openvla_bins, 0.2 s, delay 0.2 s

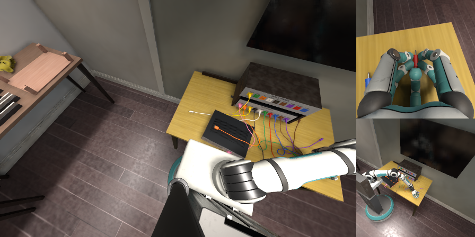R 966 363 785, 61 64 47, -79 42 45, 20, tips 0 -22 146, 21 -7 146, 9 7 143, 12 -17 93, -9 -6 143. Base. Camera 1638, 0 -42 -91

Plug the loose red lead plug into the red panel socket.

124 113 107 128 121 122 8 128 128 128 128 128 128 128 128 128 128 128 128 128 128 128 128 128 128
